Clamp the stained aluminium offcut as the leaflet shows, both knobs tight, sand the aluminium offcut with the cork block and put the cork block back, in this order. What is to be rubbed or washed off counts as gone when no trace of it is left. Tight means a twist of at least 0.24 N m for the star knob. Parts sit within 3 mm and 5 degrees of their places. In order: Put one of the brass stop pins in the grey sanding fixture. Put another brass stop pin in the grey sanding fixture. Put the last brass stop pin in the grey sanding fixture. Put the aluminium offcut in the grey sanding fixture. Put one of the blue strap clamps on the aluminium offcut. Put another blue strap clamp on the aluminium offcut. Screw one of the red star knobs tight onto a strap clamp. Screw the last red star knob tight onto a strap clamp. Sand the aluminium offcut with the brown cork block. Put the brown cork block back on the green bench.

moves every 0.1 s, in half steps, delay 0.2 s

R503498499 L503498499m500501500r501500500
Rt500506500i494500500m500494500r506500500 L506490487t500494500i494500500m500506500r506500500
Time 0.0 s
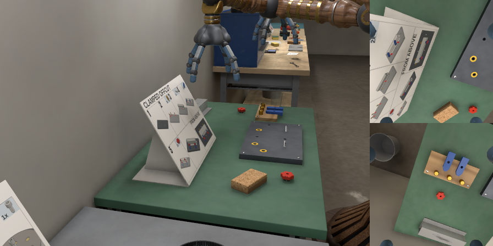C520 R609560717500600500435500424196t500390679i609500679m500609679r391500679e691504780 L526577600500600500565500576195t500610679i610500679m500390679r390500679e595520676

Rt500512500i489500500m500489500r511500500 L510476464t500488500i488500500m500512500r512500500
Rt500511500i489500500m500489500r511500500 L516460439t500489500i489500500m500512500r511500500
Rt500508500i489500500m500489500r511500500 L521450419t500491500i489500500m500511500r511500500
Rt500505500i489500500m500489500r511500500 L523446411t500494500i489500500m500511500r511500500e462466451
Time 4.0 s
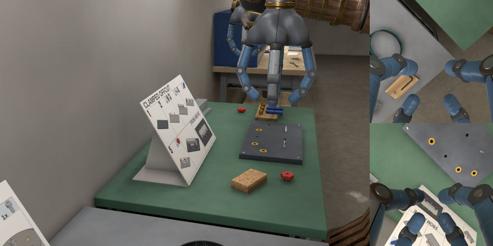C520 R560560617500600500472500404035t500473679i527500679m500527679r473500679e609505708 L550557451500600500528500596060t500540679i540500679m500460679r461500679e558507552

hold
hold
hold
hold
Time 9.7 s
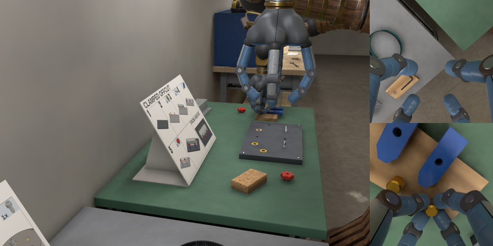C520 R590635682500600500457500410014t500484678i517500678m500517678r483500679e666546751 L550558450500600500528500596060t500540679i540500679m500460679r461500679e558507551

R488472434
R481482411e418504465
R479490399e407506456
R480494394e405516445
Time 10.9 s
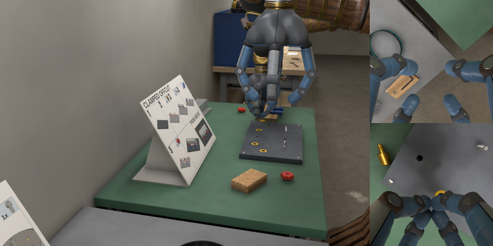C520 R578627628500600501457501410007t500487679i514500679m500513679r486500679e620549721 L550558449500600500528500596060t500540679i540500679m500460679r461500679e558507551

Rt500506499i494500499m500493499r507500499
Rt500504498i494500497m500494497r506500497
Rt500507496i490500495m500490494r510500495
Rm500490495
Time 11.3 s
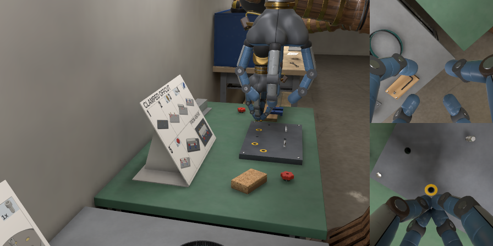C520 R578627626500600501457501410003t500489681i512500681m500511682r488500681e619549720 L550558450500600500528500596060t500540679i540500679m500460679r461500679e558507551

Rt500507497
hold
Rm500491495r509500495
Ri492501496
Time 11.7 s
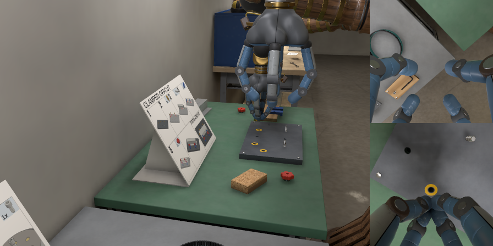C520 R578627625500600501457500410002t500489681i511500681m500511681r489500681e619549720 L550558449500600500528500596060t500540679i540500679m500460679r461500679e558507551

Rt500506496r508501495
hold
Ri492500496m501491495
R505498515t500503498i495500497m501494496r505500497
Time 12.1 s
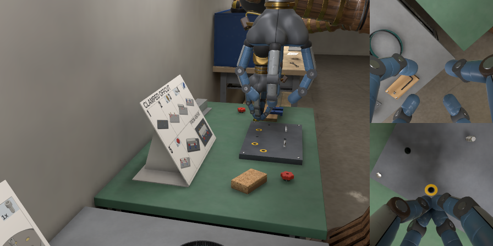C520 R578627625500600501457500410002t500490680i512500681m500511681r489500680e619550720 L550558450500600500528500596060t500540679i540500679m500460679r461500679e558507551

R510496538t500494499i505500498m500505498r495500499
R516492566t500482501i516500499m500517499r484500499
R524490592t500482500i519500499m500520499r481501499e567486566
R526490604t500486499i515500500m500515500r485500500e579482571
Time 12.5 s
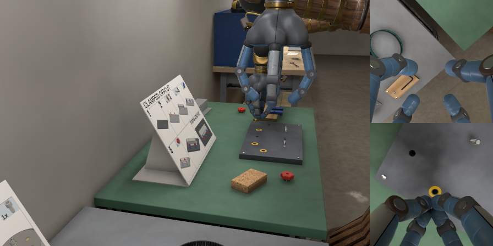C520 R579627631500600501457500410007t500486679i514500679m500513679r487500679e625549726 L550558449500600500528500596060t500540679i540500679m500460679r461500679e558507551

R526490609e584482567
R524490608t500498499e587482562
R523490605e586482554
R520490591t500501500i499500500r501500500e575484543
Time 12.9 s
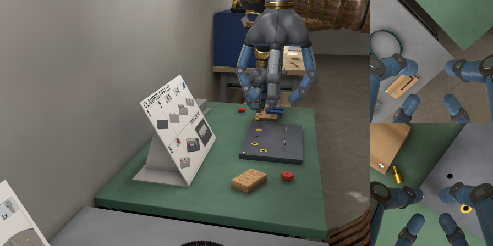C520 R585625656499600500457500410042t500469679i530500679m500530679r470500679e644545741 L550558450500600500528500596060t500540679i540500679m500460679r461500679e558507551

R517494569i499500500m500499500e555490529
R512496542e532490517
R506498518
hold
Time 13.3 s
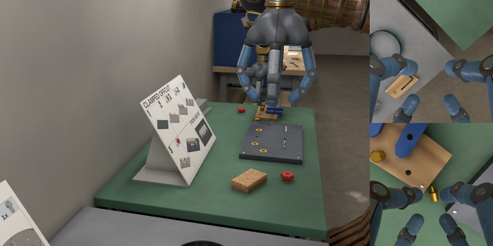C520 R588623671499600500457500410041t500470679i530500679m500530679r470500679e658542749 L550558450500600500528500596060t500540679i540500679m500460679r461500679e558507551

R501498498500500500500
hold
hold
hold
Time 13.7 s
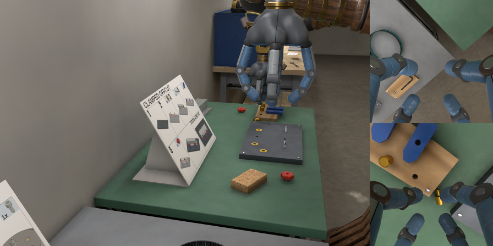C520 R588623672500600500457500410040t500470679i530500679m500529679r471500679e659542749 L550558450500600500528500596060t500540679i540500679m500460679r461500679e558507551

R501500498502508497500
R499504497501516494500
R498506496503522490500
R496508495506528490500
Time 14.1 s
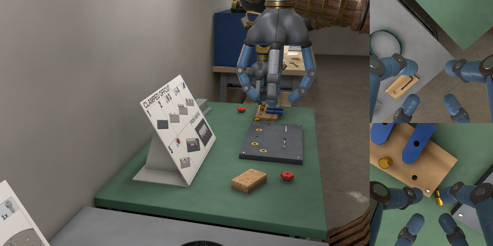C520 R588624672502600501452501412040t500470679i530500679m500529679r471500679e657542748 L550558450500600500528500596060t500540679i540500679m500460679r461500679e558507551

R495508492507530488500
R496508495507532488500
R498508496509532489500
R499510495511530490500
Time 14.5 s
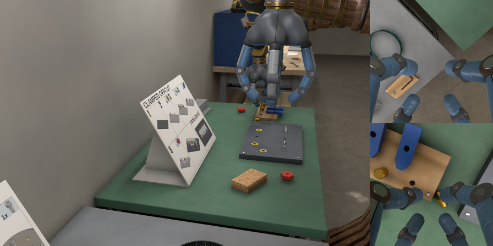C520 R587626671511599504434510426040t500470679i530500679m500529679r471500679e650544745 L550558450500600500528500596060t500540679i540500679m500460679r461500679e558507551

R499510495511530490500e462502477
R497508493511530490500e462500477
R496508495511530490500
R496510495512530491500
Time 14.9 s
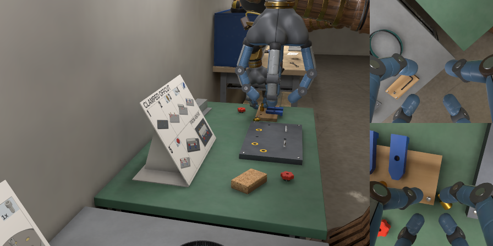C520 R587628670521598508420521444040t500470679i530500679m500529679r471500679e643544740 L550558450500600500528500596060t500540679i540500679m500460679r461500679e558507551

R498508496512530491500
R498508496512530491500
R498508496515528490500
R496510495517528491500e464496474
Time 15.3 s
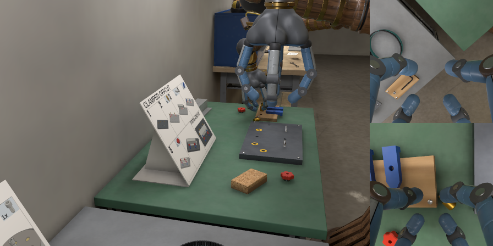C520 R586630669530595510411532466040t500470679i530500679m500529679r471500679e637546736 L550558450500600500528500596060t500540679i540500679m500460679r461500679e558507551

R497510493516528493500e459482471
R496510495516528493500e460468474
R498508496516528493500e464478474
R498506496516526493500
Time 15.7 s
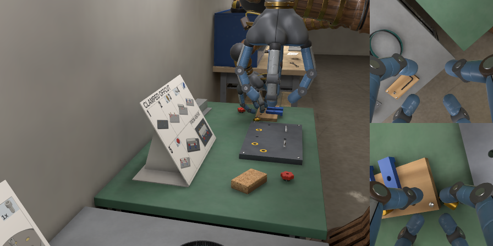C520 R585632669539591515409540490040t500470679i530500679m500529679r471500679e629542731 L550558450500600500528500596060t500540679i540500679m500460679r461500679e558507551

R499506497513520494500
R501506498509514496500
R500502500505508499500
hold
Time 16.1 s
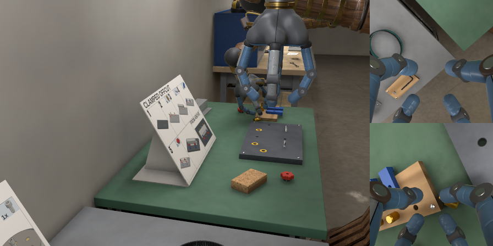C520 R584634668546587517411545509040t500470679i530500679m500529679r471500679e624542727 L550558450500600500528500596060t500540679i540500679m500460679r461500679e558507551

hold
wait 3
R503500502
hold
hold
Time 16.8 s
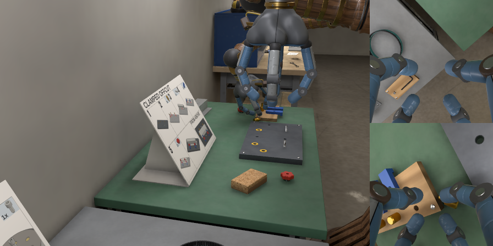C520 R584634668546587517411545511040t500470679i530500679m500529679r471500679e624542726 L550558450500600500528500596060t500540679i540500679m500460679r461500679e558507551

hold
R502512501
R502524501
R503526499
R503520499
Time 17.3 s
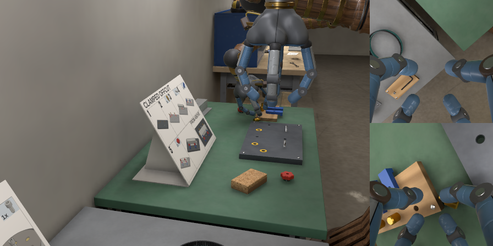C520 R584636668546587517411545511040t500470679i530500679m500529679r471500679e624544726 L550558450500600500528500596060t500540679i540500679m500460679r461500679e558507551

R503516499
R502514501t500502500i497500500m500497500r503500500
R502508501t500504500i495500500m500495500r505500500
R502504501t500504500i495500500m500495500r505500500
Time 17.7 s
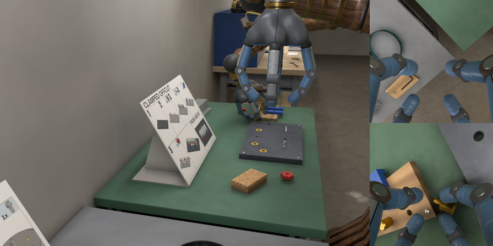C520 R584641668546587517411545511039t500470679i529500679m500529679r471500679e624547725 L550558450500600500528500596060t500540679i540500679m500460679r461500679e558507551

Rt500504500i495500500m500494500r505500500
Rt500504501i499500500m500499500r505500500
Rt500504500i501500499
Rt500501499i496501498m500495498r504500498
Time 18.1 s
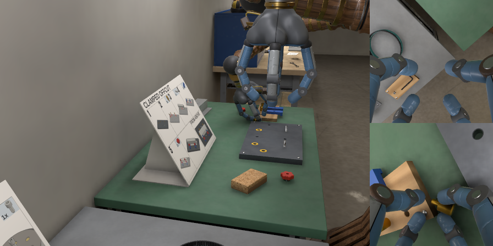C520 R584641668546587517411545511030t500475679i525499679m500525680r475500679e623547725 L550558450500600500528500596060t500540679i540500679m500460679r461500679e558507551

Rt500502498i491501497m500490496r508500496
Rt500505497i487501495m500487494r512500494
Rt500505497i488501495m501489494r513500493
hold
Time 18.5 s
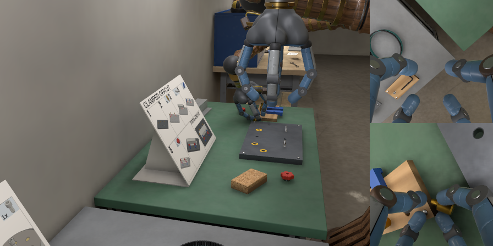C520 R584641668546587517411545511021t500479677i521498678m499520678r476499679e623547725 L550558450500600500528500596060t500540679i540500679m500460679r461500679e558507551

hold
hold
hold
hold
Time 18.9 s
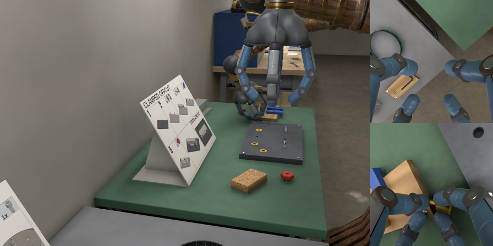C520 R584641669546587517411544511017t500483675i520497677m499519677r476499679e623547725 L550558450500600500528500596060t500540679i540500679m500460679r461500679e558507551

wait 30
R496500500
R487500502
R482498503
R482498503m503493497
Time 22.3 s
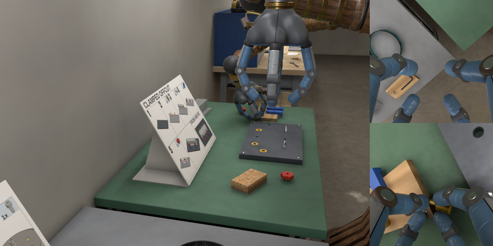C520 R583642669546587517411545511016t500483675i520496678m498518676r476497679e623547725 L550558450500600500528500596060t500540679i540500679m500460679r461500679e558507551

R482500506r502501499e487496487
R482500506
R480500509i493504496
R481500512i493504496
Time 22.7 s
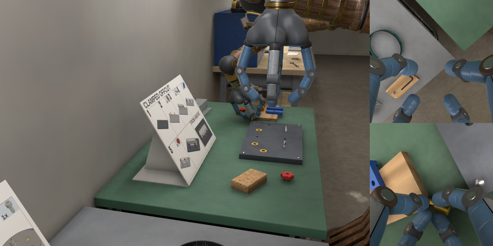C520 R578642670546587517411545511014t500483675i519496677m496517676r488500673e621546723 L550558450500600500528500596060t500540679i540500679m500460679r461500679e558507551

R480500514
R481500512
R481500512
R484500511m504494497
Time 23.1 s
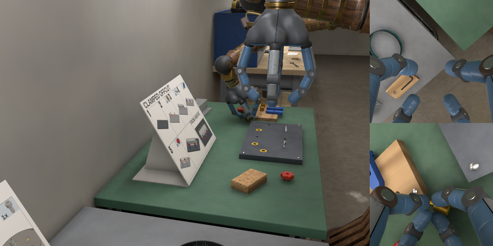C520 R573642672546587517411545511014t500483675i518496677m496517676r488500673e620547721 L550558450500600500528500596060t500540679i540500679m500460679r461500679e558507551

R490498508t500496501i498504498m504499498r495500502
Rt500491503i506504501m504507501r487500505
Rt500488503i512504502m504513502r483500505
R503498499502500501500t500490503i512504503m503513503r486500504
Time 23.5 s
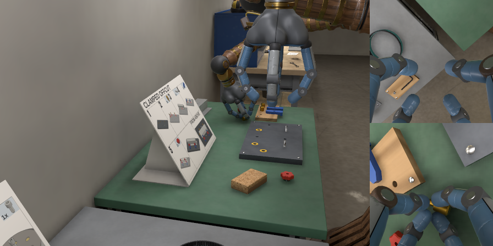C520 R571642674546587517411545511018t500481675i519496676m496518676r486500674e619547720 L550558450500600500528500596060t500540679i540500679m500460679r461500679e558507551

R501498498508500498500i511503503m503512503
R500498496515500495500t500498501i504501501m501505501
R499500495519500495500i501500500e465490460
R500500496519500495500i499500499e458480454
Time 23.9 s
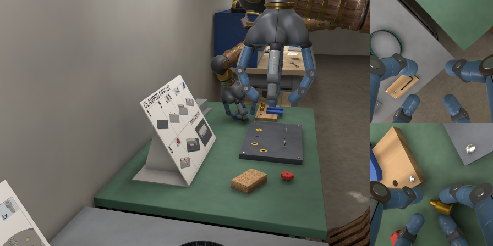C520 R571642674547586520412545512041t500469679i532500679m500530678r470500679e616546718 L550558450500600500528500596060t500540679i540500679m500460679r461500679e558507551

R500498496520500494500e457472448
R500498496520500494500m500503502
R500498496519500495500e466494452
R500498496516500496500m500501501e468490453
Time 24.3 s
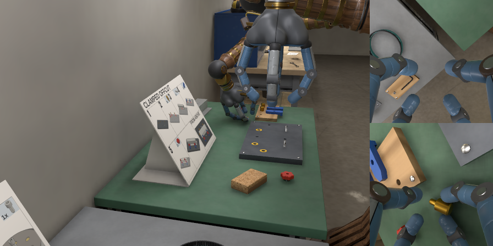C520 R570641673551579534414547520043t500469679i531500678m500531679r470500679e608541708 L550558449500600500528500596060t500540679i540500679m500460679r461500679e558507551

R501498498511500497500
hold
Rm500499499
hold
